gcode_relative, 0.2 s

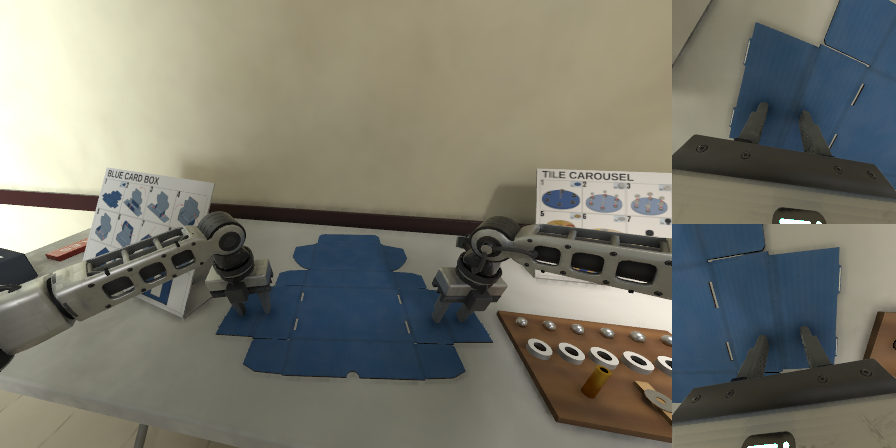R 515 -243 19, 18 9 -98, 8 -99 -7, 45. L 539 176 19, 19 -6 -98, 7 -99 8, 44. Base. Camera 131 -1 408, 91 -1 -42, -1 -100 0

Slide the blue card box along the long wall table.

T1 G91 G1 X-19.2 Y8.2 Z-0.1 A0.0 B0.0 C0.0 S44.9
T2 G91 G1 X-28.9 Y6.1 Z0.0 A0.0 B0.0 C0.0 S44.6
